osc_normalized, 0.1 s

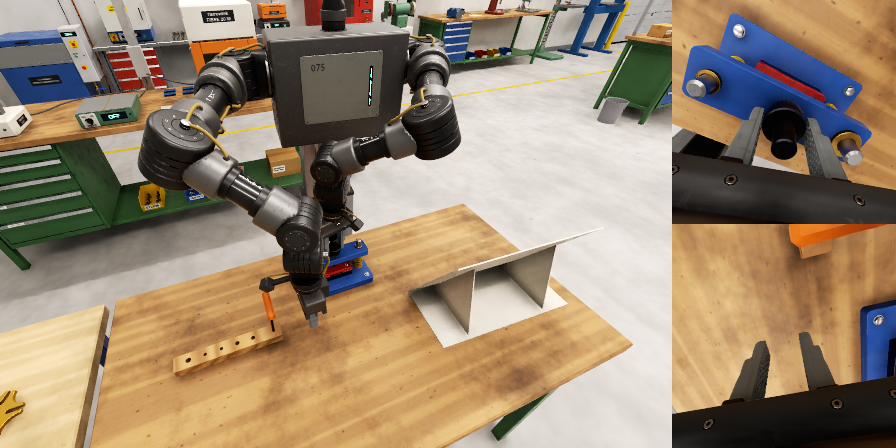R 520 -190 983, 0 0 -100, -99 -11 0, 32. L 313 -79 986, 0 0 -100, 35 -94 0, 41. Base. Camera 946 -233 1624, -74 19 -64, 26 97 -1

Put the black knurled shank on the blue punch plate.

[0.000, 0.000, 0.000, 0.000, 0.000, 0.000, 0.42, -0.001, 0.002, -0.001, 0.000, 0.000, -0.201, 0.43, 0.000, 0.000, 0.000]
